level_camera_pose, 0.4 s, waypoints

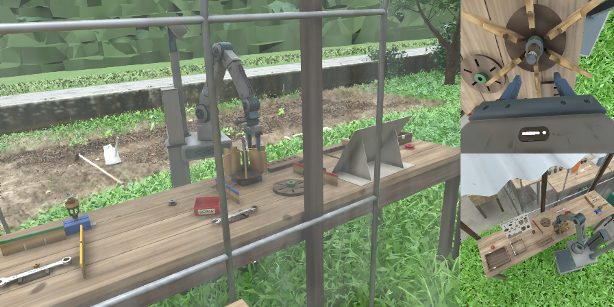R 81 492 1688, -1 100 0, -48 0 87, 68. Base. Camera 1464, -3 29 96, 100 9 0
R520623672499600500452500587068 B500500500

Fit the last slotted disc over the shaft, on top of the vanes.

R530611663490599493442500581068
